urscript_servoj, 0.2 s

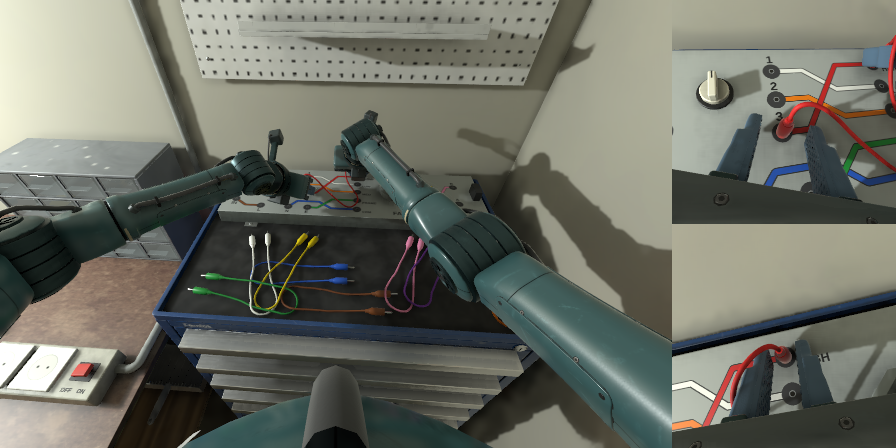R joints 67 -10 -31 30 3 -60 34, 748 -58 1015, 65 -5 -76, -8 -100 0, 22. L joints 71 27 -81 76 45 -44 38, 679 81 1015, 70 -29 -66, -39 -92 0, 40. Torso joints 493. Base. Head 0 43. Camera 112 0 1426, 73 0 -68, 0 -100 0
servoj([1.1680, -0.1820, -0.5358, 0.5279, 0.0486, -1.0408, 0.5946]) # right
rq_move(205) # right
servoj([1.2309, 0.4716, -1.4052, 1.3266, 0.7896, -0.7600, 0.6668]) # left
rq_move(163) # left
set_torso([0.493])
set_base([0.000, 0.000, 0.0000])
set_head([-0.0010, 0.7521])

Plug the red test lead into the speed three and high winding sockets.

servoj([1.1692, -0.1823, -0.5356, 0.5271, 0.0488, -1.0406, 0.5940]) # right
servoj([1.2317, 0.4703, -1.4050, 1.3260, 0.7899, -0.7607, 0.6667]) # left
